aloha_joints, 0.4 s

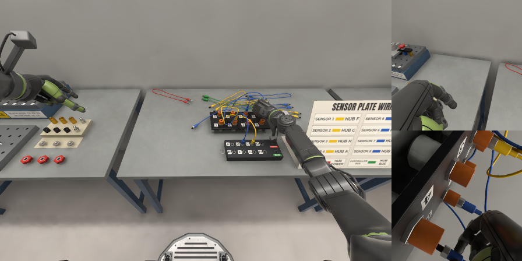R joints 43 29 -29 49 106 -17 -151, 747 -351 107, 90 -37 -25, 37 93 -2, 2, tips 19 34 107, 18 57 109, 7 45 62, -10 43 55, -22 42 51. L joints 38 65 -5 121 57 -96 76, 471 363 337, 30 -36 -88, -76 -64 0, 48, tips 15 -4 124, 15 -90 125, 7 -44 75, -10 -40 66, -21 -39 59. Torso joints 451. Base. Head 0 48. Camera 102 0 618, 67 0 -75, 0 -100 0
[0.664, 1.127, -0.080, 2.111, 1.001, -1.680, 1.335, 0.50, 0.015, -0.004, 0.124, 0.015, -0.090, 0.125, 0.007, -0.044, 0.075, -0.010, -0.040, 0.066, -0.021, -0.039, 0.059, 0.748, 0.509, -0.499, 0.863, 1.856, -0.293, -2.634, 0.02, 0.019, 0.034, 0.107, 0.018, 0.057, 0.109, 0.007, 0.045, 0.062, -0.010, 0.043, 0.055, -0.022, 0.042, 0.051, 0.451, 0.000, 0.000, 0.000, 0.000, 0.839]

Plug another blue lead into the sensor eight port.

[0.663, 1.127, -0.079, 2.113, 1.002, -1.681, 1.336, 0.50, 0.015, -0.004, 0.124, 0.015, -0.090, 0.125, 0.007, -0.044, 0.075, -0.010, -0.040, 0.066, -0.021, -0.040, 0.060, 0.717, 0.549, -0.531, 0.935, 1.835, -0.262, -2.562, 0.00, 0.020, 0.041, 0.103, 0.019, 0.049, 0.104, 0.007, 0.045, 0.062, -0.010, 0.043, 0.055, -0.022, 0.042, 0.051, 0.451, 0.000, 0.000, 0.000, -0.001, 0.837]
